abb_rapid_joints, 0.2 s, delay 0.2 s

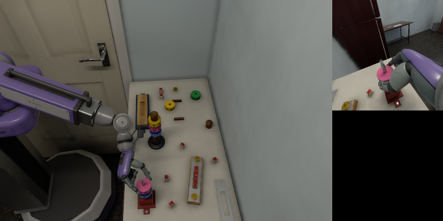R joints 24 76 32 -62 -61 152, 547 -390 142, 55 -52 -65, -68 -73 0, 23, tips 16 15 122, 16 75 123, 7 32 69, -8 29 64, -17 31 56. Torso joints 710. Base. Camera 590 -755 982, 8 63 -77, 99 -15 -2
MoveAbsJ [23.6,75.5,32.0,-61.9,-60.7,152.4], vmax, fine, tool0;
g_MoveTo 23.3;
Set_thumb [15.6,15.5,122.2];
Set_index [15.6,75.2,123.0];
Set_middle [6.8,32.2,69.4];
Set_ring [-7.7,28.6,64.0];
Set_little [-16.9,31.1,56.3];
Set_torso [709.6];
Set_base [0.0,0.0,0.0];

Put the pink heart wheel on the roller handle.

MoveAbsJ [23.6,75.4,31.6,-61.9,-60.6,152.4], vmax, fine, tool0;
g_MoveTo 24.0;
Set_thumb [14.8,14.3,122.2];
Set_index [15.4,76.4,123.0];
Set_middle [6.7,31.8,70.2];
Set_ring [-8.6,28.6,64.0];
Set_little [-16.2,30.5,57.8];
